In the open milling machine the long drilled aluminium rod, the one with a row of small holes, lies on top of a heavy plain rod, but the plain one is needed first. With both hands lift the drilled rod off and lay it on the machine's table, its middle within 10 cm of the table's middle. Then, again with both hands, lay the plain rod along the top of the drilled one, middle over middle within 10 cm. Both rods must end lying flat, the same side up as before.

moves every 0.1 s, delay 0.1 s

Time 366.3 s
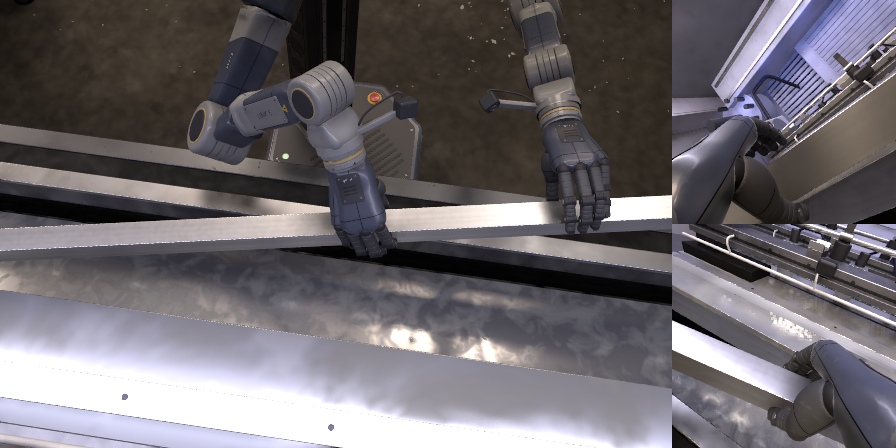C568 R521714334539592497503495400030t514524624i520569625m503569625r487569621l472569609e452727382 L586708336511564424502577564077t515500624i521407626m504407625r487407622l473407608e601735456

L499496501518498499500
L500497501518498499500
L500497501517498499500
L499497501517498499500
L500496501518498499500
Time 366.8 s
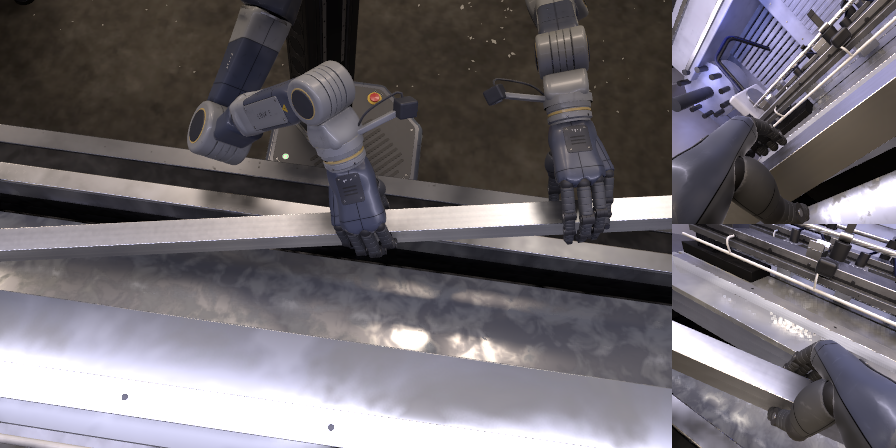C568 R521714334539592497503495400030t514524624i520569625m503569625r487569621l472569609e452727383 L585708336515586451500550587077t515500624i521407626m504407625r487407622l473407608e602718445

L500496501518498500500t500495500i500502500m500504500r500503500l500505501
L500497501517499500500t500494500i500503500m500505500r500504500
L500498501517499500500t500494500i500503500l500506501
L500497501516499500500t500495500i500503500m500505500r500504500l499501499
L500497501513499500500t500495500i500503500m500505500r500504500l499499499
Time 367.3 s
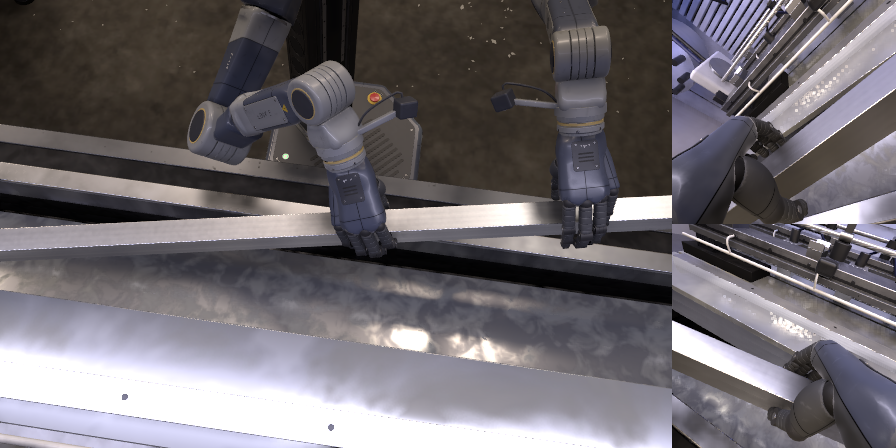C568 R521714334539592497503495400030t514524624i520569625m503569625r487569621l472569609e452727382 L585708336516597483497517598068t515494624i521410626m504412626r487410622l474416611e594700436

L500498502509499500500t500495500i500503500m500505500r500504500l499497498
Rt506540483m501487495r500495499l500497499 L500498503505500500500t500495500i500503500m500505500r500504500l499497498
L500498504t500495500i500503500m499505500r500504500l499497498
Lt500496500i500504500m499505500r500505500l499492498
Lt500496500i500504500m500505500r500505500
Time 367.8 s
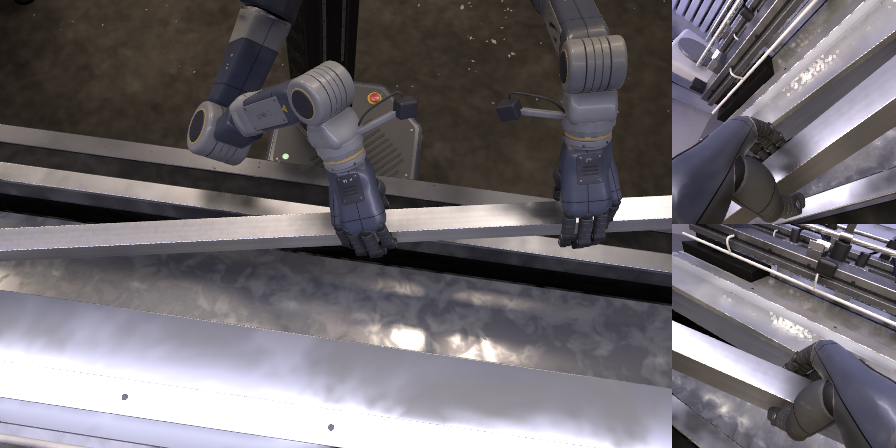C568 R521714334539592497503495400030t514524624i520569625m504569625r487569622l472569609e452727382 L585708337515599496497505600055t515487624i521415626m504419626r487417622l474418611e591694434

Lt500496500i500504500m500505500r500505500
Li500504500m500506500r500505500
Lt500497500i500504500m500506500r500505500
Lt500497500i500505500m500506500r500506500
Lt500497500i500505500m500506500r500506500
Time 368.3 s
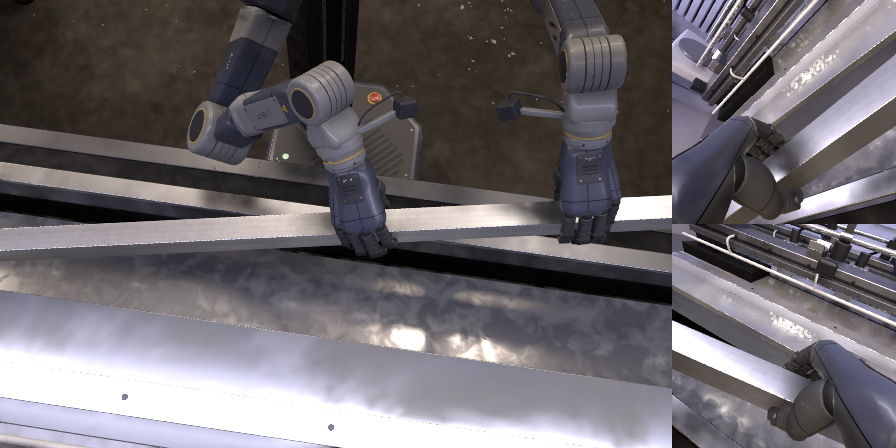C568 R521714334539592497504495400030t514524624i520569625m504569625r487569622l472569609e452727383 L585708336515599495497505600043t515482624i521421626m504427626r487424622l473410609e591694434

Lt500497500i500506499m500500499r500506499
Lt500497500i500506499r500506500
Lt500497500i500506500m500499499r500503500
Lt500497500r500501500
Lt499500500i500501500r500500499
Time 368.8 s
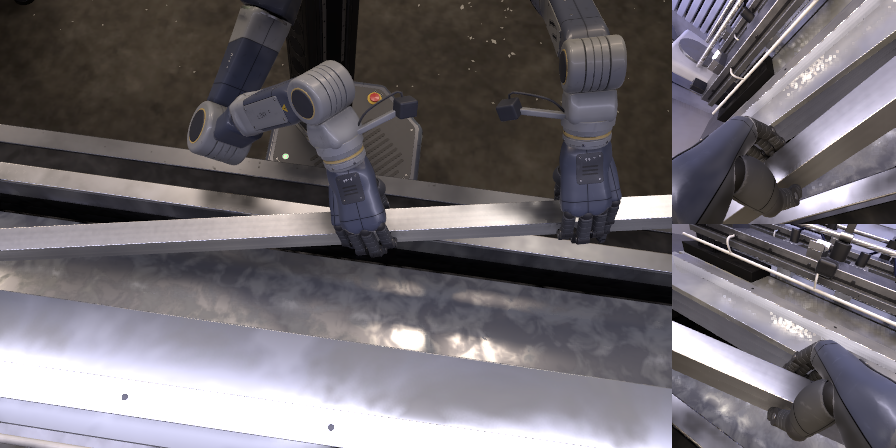C568 R521714334539592497504495400030t514524624i520568625m504569625r487569622l472569609e452727383 L585708336516599495497505600035t515478624i521429625m504428625r487430622l473410609e591694434

Lt501486497i500506498m500503499r500504499
Lt503471491i499514496m500508498r500505498l500501500
Lt505461484i499521494m501511497r501507498l500502501
R499494503 L500498503i499521494r501507498
R499495503 Lt504462484i500522493m501512496l500502501
L500497503
R499495503499500500500
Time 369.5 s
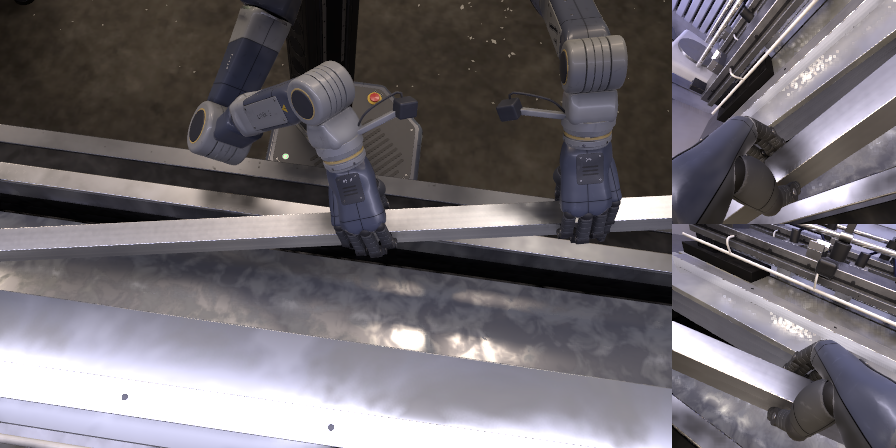C568 R521714334539592497503495400030t514524624i520569625m504569625r487569622l472569609e452727383 L585708336515599496497505600030t515475624i522430625m505430625r488429622l472412610e591694434

R499495503498500500500 L500497504497500499500i499522493l500499500
R499495504495501500500 L500497504494500499500
R499495504492502500500 L500497504492500500500
R499495504489502500500 L500497505489500500500
R499495505487501500500 L500497506486501500500
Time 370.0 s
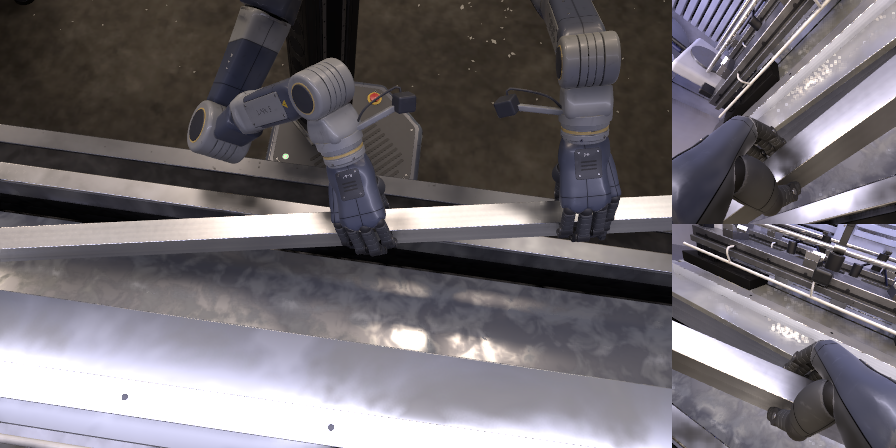C568 R521714333539591485503483401030t515524624i520568625m504569625r487569622l472569609e451731386 L585708336516597484498517599030t515475624i522430625m505430625r488429622l473412610e595701436

R499495505486501500500 L500497506485501500500
R499496504486502500500e495512513 L500497505486500500500e512522512
R499496504486502500500 L500498504486500499500e511519512
R499496504486502499500 L500498504486501499500e508522513
R499496504486501499500 L500497505486501500500
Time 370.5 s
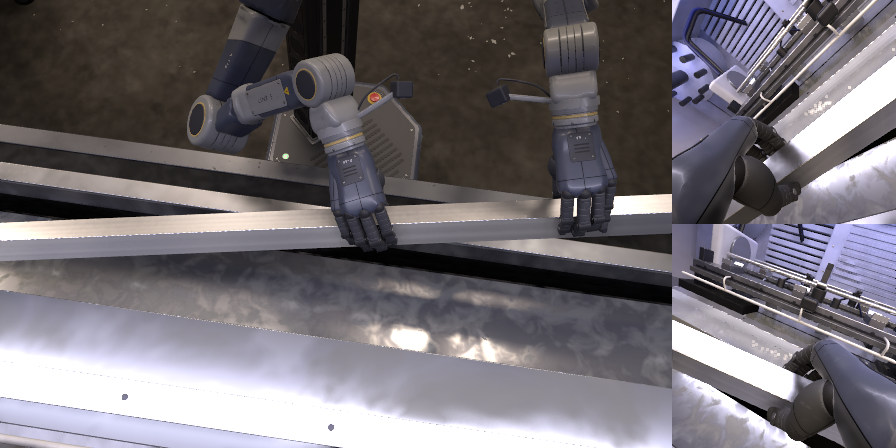C568 R521713333539583461501458409030t515524624i520568625m504568625r487569622l472569609e449739395 L585708337516589458500542591030t516475624i522431625m505430625r488430622l473412610e602715444

R499496505486501500500 L500497505486501500500
R499497505488502500500 L500497505488501500500
R499497504491501499500 L500497505490500500500
R499496504494501499500 L500497504493500500500
R499497503497501500500
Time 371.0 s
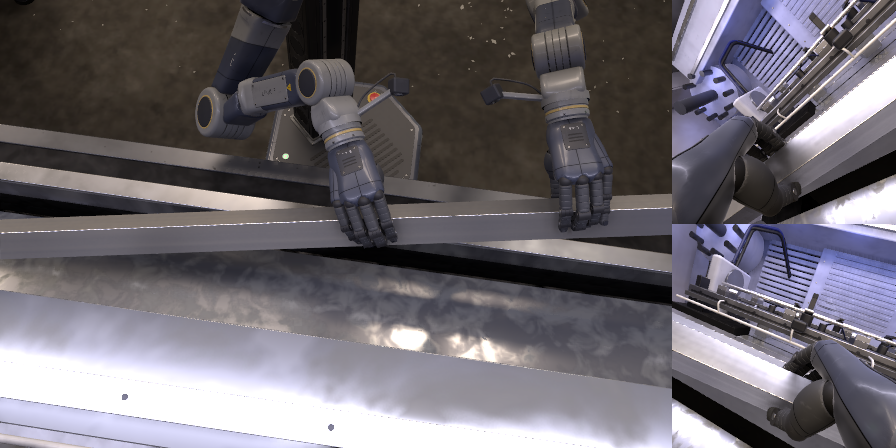C568 R520713333539574445500441420030t515523624i520568625m504568625r487568621l472568609e450748405 L585708337516579441501559580030t516475624i522431625m505430625r488430622l473412610e603725450

R499497503 L500497503499500500500
hold
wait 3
L499496503
L498495503
hold
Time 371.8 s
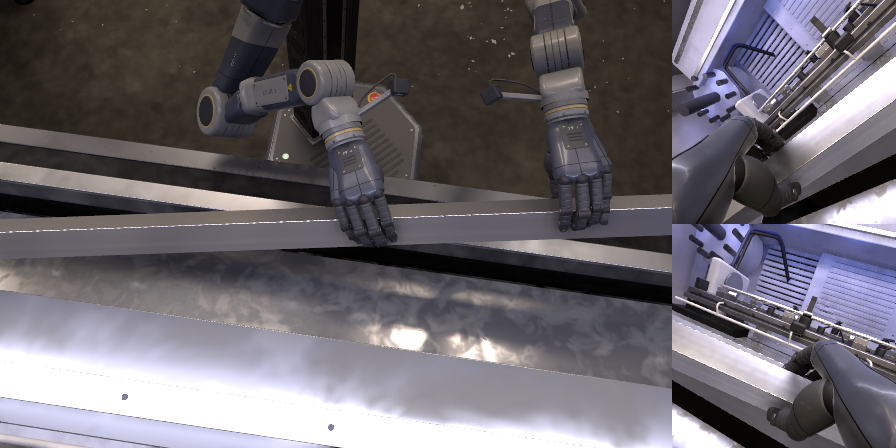C568 R520713333539574445500440420030t515523624i520568625m504568625r487568621l472568609e450748405 L585708337516579441501560580030t516475624i522431625m505430625r488430622l473412610e603725450

hold
Lt504461483r500506499
hold
Rt504532489i500485496m500491497r500497499
Rt501511498i500495499m500497499r500499500l500499500
Rt500499500i500501500m500501500r500501500l500501500 L499495503
Rt500498500i500502500m500502500r500502500l500503500
R500498503t500498499i500504500m500504500r500504500l500504500
Rt500498499i500505500m500505500r500505500l500505500
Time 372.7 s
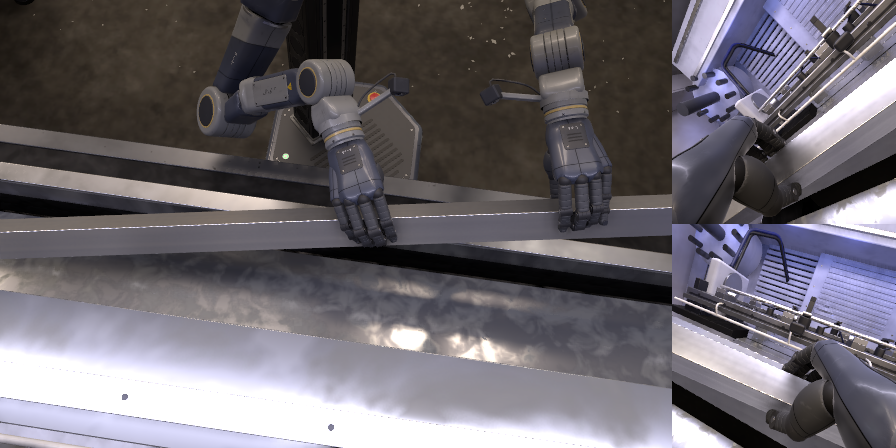C568 R520712333539574444499440420035t514519625i520569625m504570625r487570621l472570609e450748405 L585708337516579441501560580030t516476624i522432625m505431625r488431622l473412610e603725450

Rt501490499i500512500m500512500r500512500l500511500
Rt501481499i500519500m500518500r501518500l500516501 Lt505459482m500509497r500506499
Rt501481500i501521500m500520500r501520500l500520498
Rt500488500i501513500m500513500r501513500
Rt500496501i501505500
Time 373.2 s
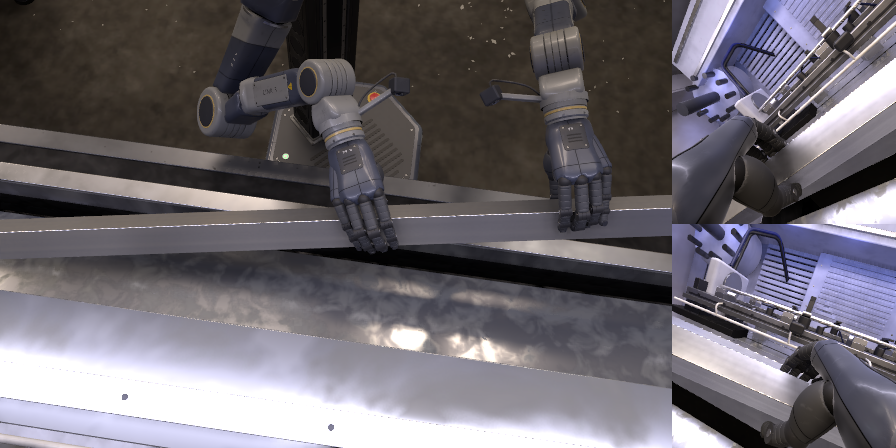C568 R520713333539574445499440420076t515501624i520592625m504591625r487591622l472591608e450748404 L585708337516579441501560580030t516477624i522432625m505431625r487431622l473412610e603725450

hold
Rt500501500
R499499503
L499493504
R500499503
hold
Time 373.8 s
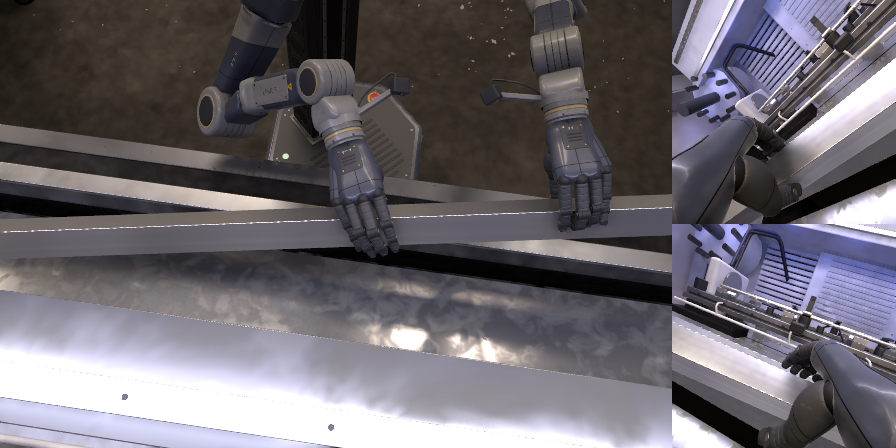C568 R520713333539574445499440420079t515500624i521594625m504594625r488594622l473592608e450748405 L585707337516579441501560580030t516477624i522432625m505431625r487431622l473412610e603725450

hold
R499499502
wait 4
R500498503
R499498504502500500500
R496496505506501501500 L499495503499500500500
R492494505509502501500 L499495503497500500500
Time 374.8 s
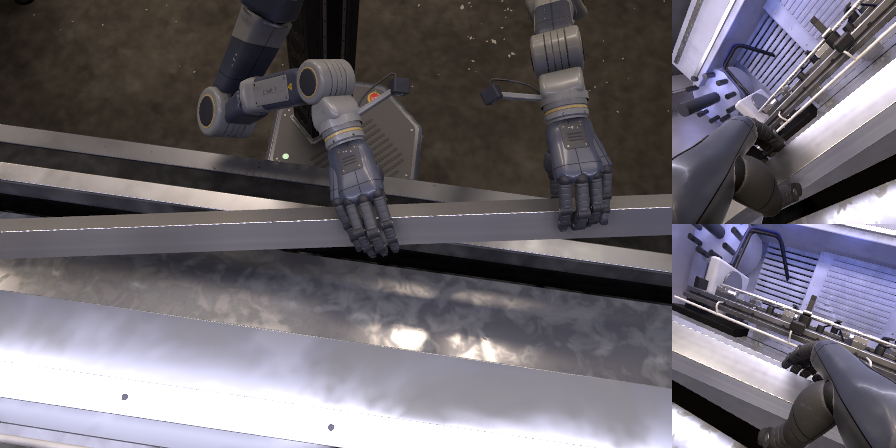C568 R520713334538575447499443418079t515500624i521594625m504594625r488594622l473592608e450746402 L585708337516579441501560580030t516477624i522432625m505431625r487431622l473412610e603725450

R484492506511506501500 L499495504495500500500
R476491506512509501500e493477478 L499495505492500500500
R466489506510508502500e487478486 L499495505487500500500
R456487505508506504500e482482495 L499496505484500500500
R452487504506502506500e479485503 L499496505483501500500
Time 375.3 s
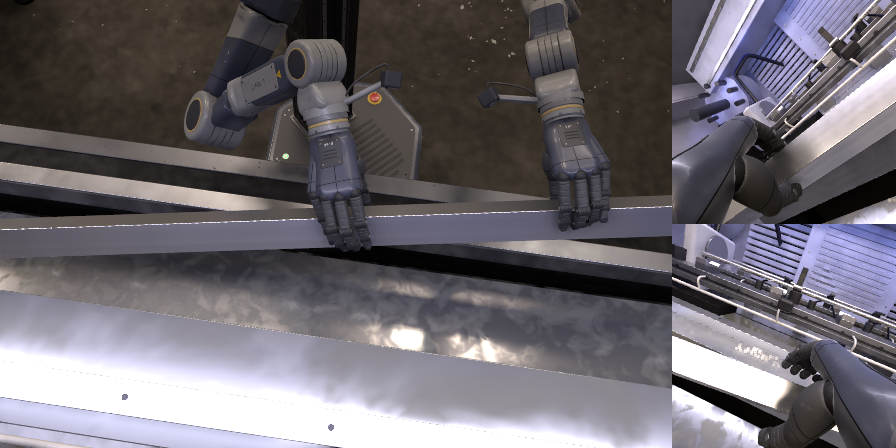C568 R506709336530586458490460409079t515500624i521594625m504594625r488594622l473592608e444736395 L585708336516569429502571570030t516477624i522432625m505432625r487432622l473412610e601734455

R452488502504499507500e477488509 L499496505482501500500
R452490502503499507500e478491512 L499497505482501500500
R452492502503499507500e480492513 L499497505482502500500
R452493502504498507500e481492514 L499496505481502500500
R452494502504498508500e482491513 L499496504481501500500t504458482i498518494m500507498r501505499
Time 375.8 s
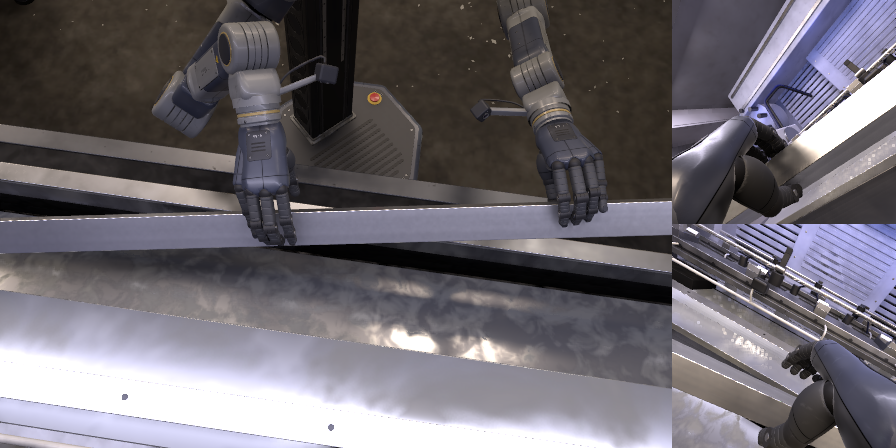C568 R479704336519592466496466406079t515500624i521594625m504594625r488594622l473592608e431730402 L585708337514542410504590543030t516478625i522434625m505433624r487433622l473412610e589748463

R454496502504499508500e484491512 L499498504483501500500
R456497502504499507500e486492511 L499499504485501499500
R456497502503499506500e488494513 L499498504484501499500i500516494m500505498
R453499502502500504500e489496514 L500498504484501500500e474497493
R451501503501500503500 L500496504486501501500e487495492
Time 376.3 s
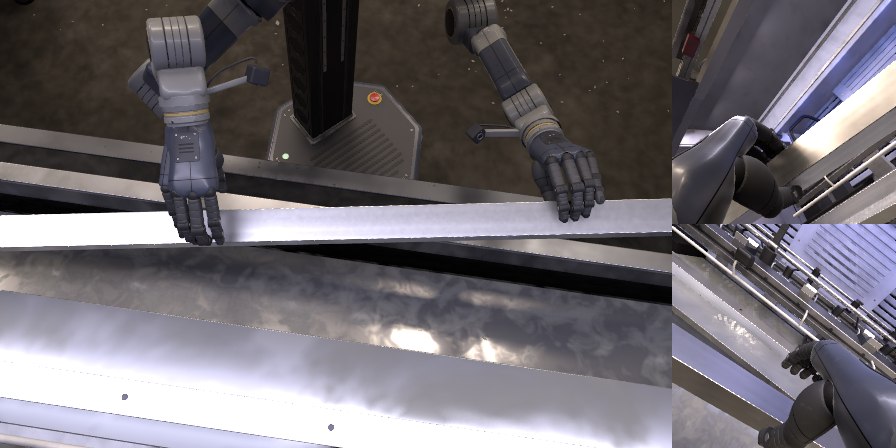C568 R453703336508596473502473404079t515500624i521594625m504594625r488594622l473592608e423727409 L585709337512513402506599514030t515479625i520435624m504434624r488434622l473412610e566752462

R450502504e500507510 L500494503488501500500e494494492
R451504504498499500500e507513504 L499494503492500500500i499514495m500503499e497495493
R452507505497499500500e511516500 L499495503496500500500
R451509506496500500500e513516498
R452511506495500500500e513514497
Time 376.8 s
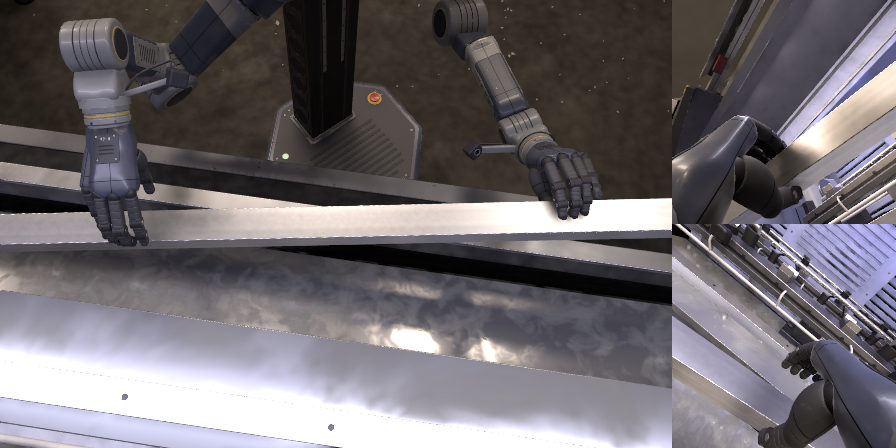C568 R425706337507595471504471404079t515500624i521594625m504594625r488594622l473592608e426733412 L585709337511499401506600499030t515479625i520435624m504434624r488434622l473412610e565751461

R458511506494500500500e510511499 Li500515495r500504499
R466509506495500501500e508508497 Lm500504499
R476506505496501501500e506505496
R488503504
R496500503499500500500 L500494503
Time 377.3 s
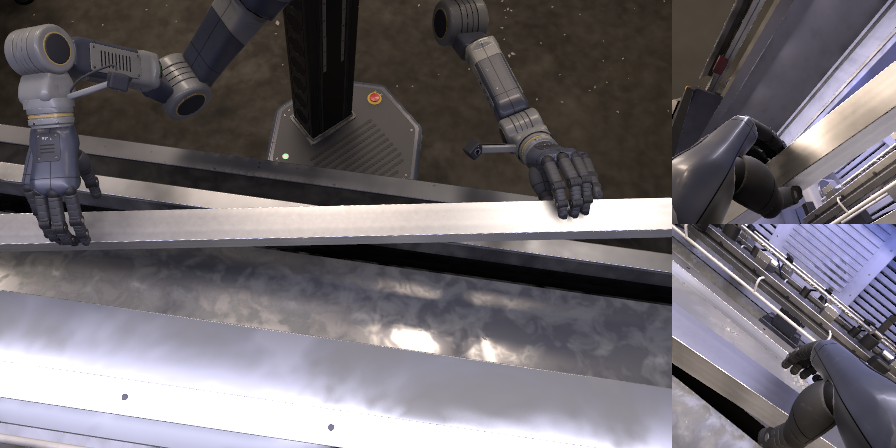C568 R407712338507593463503463407079t515500624i521594625m504594625r488594622l473592608e430737411 L585708337511499401506600500030t515479625i520435624m504434624r488434622l473412610e565751461

hold
hold
hold
R499501502
R499503501 Lt505456481
R499508499
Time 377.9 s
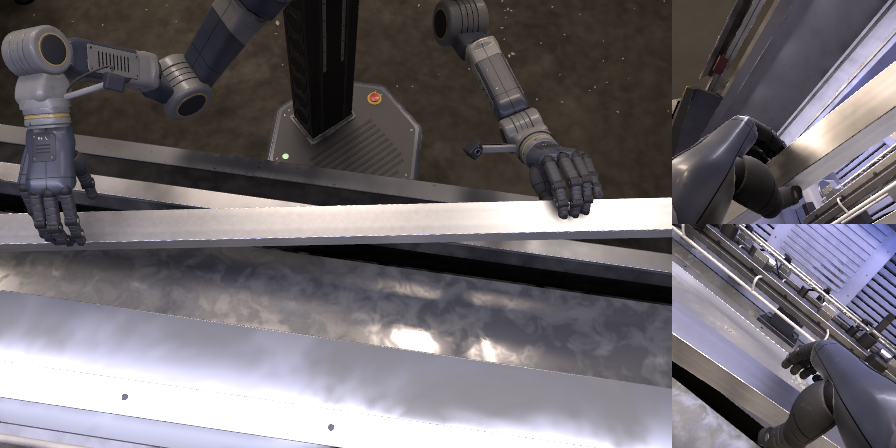C568 R406713338507593463504462407079t515500624i521594625m504594625r488594622l473592608e430737412 L585708337511499401506600499030t515479625i520435624m504434624r488434622l473412610e565751461

R499512497
R499515496e511508497
R499515496e513508493 Lr500504499
R498515496e511508496
R498514497t500506500i500496500m500496500r500496500l499495501
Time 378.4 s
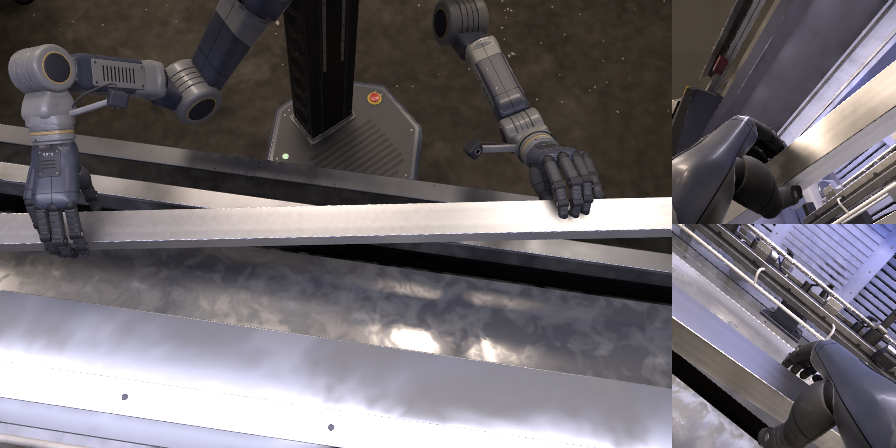C568 R406721335507592463504462407079t515500624i521594625m504594625r488594622l473592608e435742411 L585708337511499401506600499030t515479624i520435624m504433624r488434622l473412610e565751461

R499509499i500495500m500495500r500495500l499494501
R500505500t500506500i500495500l499499500
Rt500506500i500495500m500495500r500495500 Lr500503499
Rt500506500i500495500m500495500r500495500
Rt500506500i500495500m500495500r500495500 Li500515495
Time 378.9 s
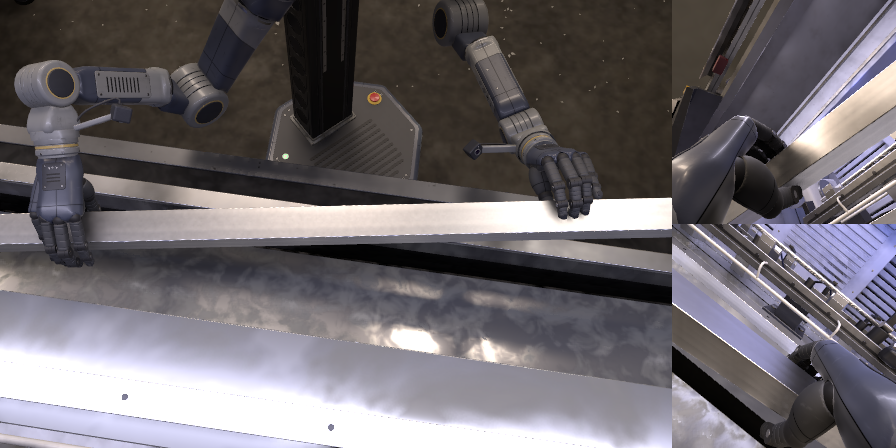C568 R405724333507592462504462408065t515508624i521587625m504588625r488588622l473589609e436743411 L585709337511499401506600500030t515479624i520435624m504434624r488434622l473412610e565751461

Rt500505500i500495500m500495500r500495500 Lr500504499
Rt500504500i500495500m500495500r500495500
Rt499504500i500495500m500495500r500495500
Rt499504500i500495500m500495500r500495500
Rt500504500i500495500m500495500r500495500
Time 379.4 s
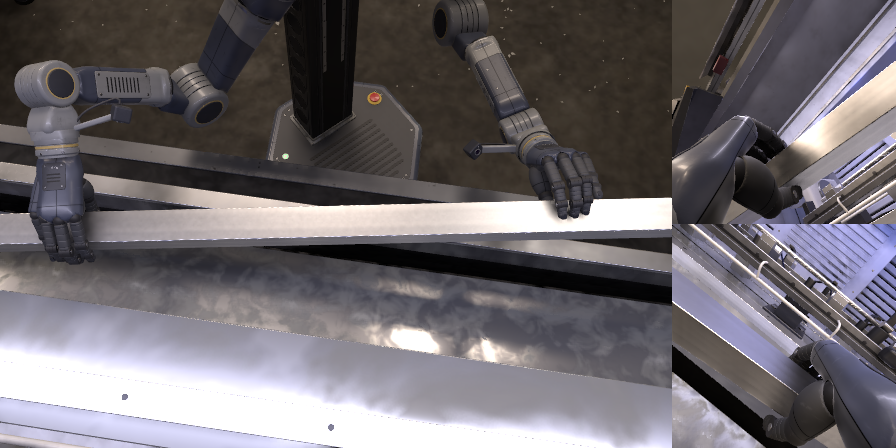C568 R405724333507592462504462408050t515514624i521580625m504580625r488580622l473589609e436743411 L585709337511499401506600500030t515479624i521435624m504434624r488434622l473412610e565751461

Rt500503500i500495500m500495500r500495500
Rt500503500i500495500m500495500r500495500
Rt500503500i500501500m500495500r500495500
Rt500503500i500501500m500495500r500495500
Rt500503500m500495500r500495500
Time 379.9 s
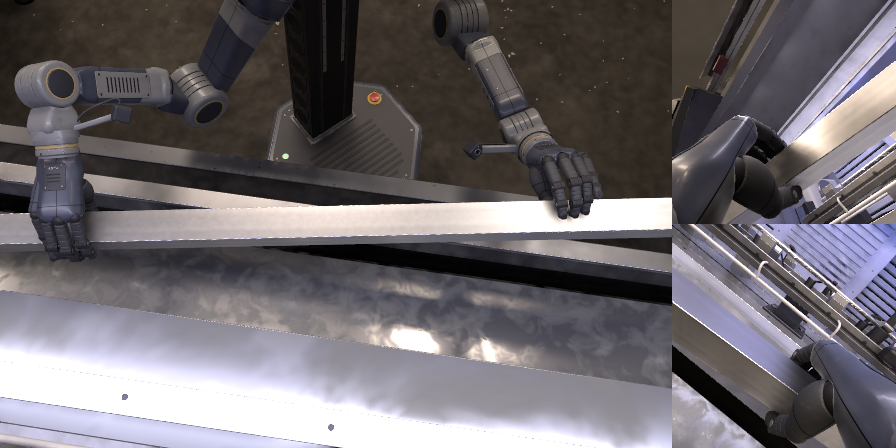C568 R405724333507592463504462408040t515519624i521576625m504572625r488573622l473589609e436743411 L585709337511499401506600500030t515479624i521435624m504434624r488434622l473412610e565751461

Rt500499500m500499500r500499500l499501500
Rt501514498i500491499m500496499r500497499
Rt503529492i499483497m501492497r500495499l499499500
Rt504539485i499478494m501488495r500493498
R500498504t503535486m501488495l500496501
R500495503t503533487i500480495m500486495r500492498l500496501
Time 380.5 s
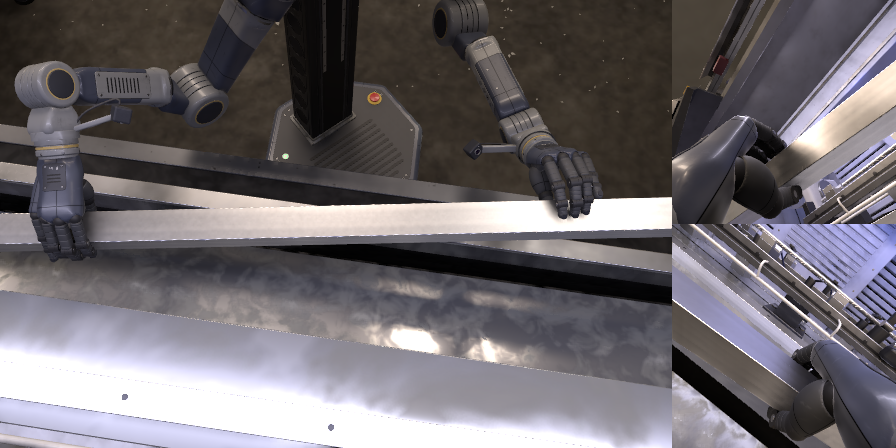C568 R405725333507593463504463407029t516527622i520572624m504570625r487571622l472589609e437743411 L585708337511499401506600499030t515479624i521434624m504434624r488434622l473412610e565751461

R500492503t502530489l500495501 L500496502499500501500m500504499
R500488502499501501500r501492498 L501497502
R500485502 L501498502499500501500
R501482502499500502500 L502498502t506456481r500506498
R502480501t503535487m501489496r500494499l500499500 L503499501500500502500
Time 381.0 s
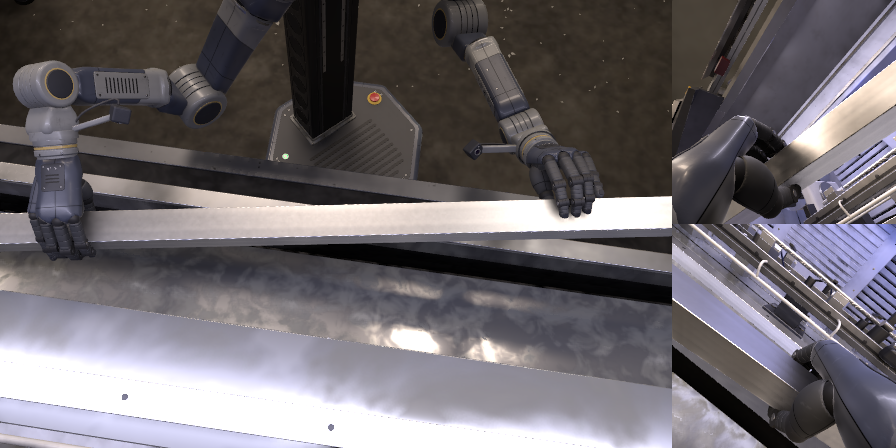C568 R405723332507593463504463407029t516526622i521571624m504569625r488570622l473585610e436742410 L585707337511497401505600498030t515477624i521433625m504432625r487432623l473412610e565751460

R502478500 L504500501t506458482i499518494m500507498
R502472500 L503498500
R502474497500500502500 L503495498500499502500
R503478492 L503493495
R503482488500500501500 L503493494500499502500
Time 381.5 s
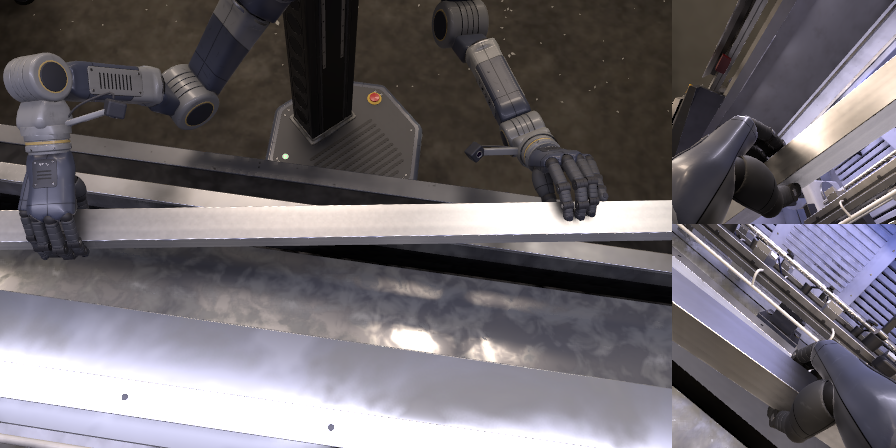C568 R406716329505593463505463407029t516525622i521571625m505569626r487570622l473585609e433736406 L586706334512498401503600498030t515476624i520432625m504431625r487431622l472412610e564749457

R503482487499499501500 L502495493
R502484488 L502496493500499501500
R503489489500499501500 L503496495
R503493490 L503498496500499501500
R502496491499500500500 L502501495
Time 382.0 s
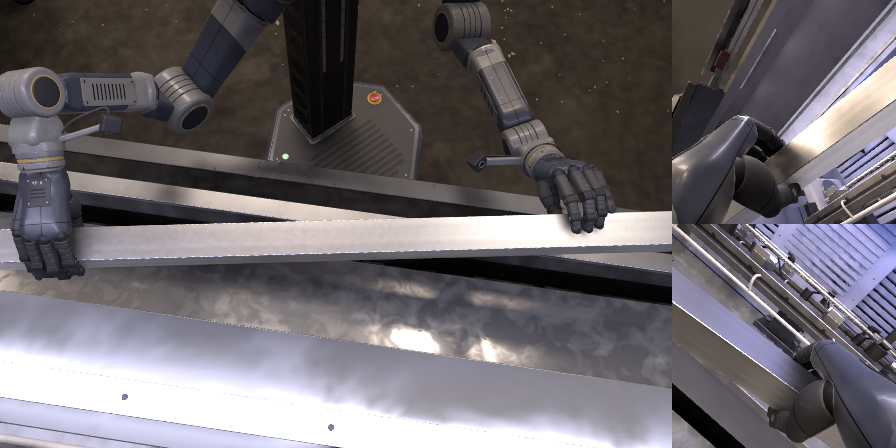C568 R407713320505593464508463407029t516525622i521571625m505569626r487570622l473585609e433732401 L587704329514498401502600499030t515476624i520432625m504431625r487431622l472412610e564745453

R502498491 L501502495499499500500
R502499492499500500500 L502502496
R502499495500499500500 L502502498
R502497499 L502501500
R501495502 L501500502
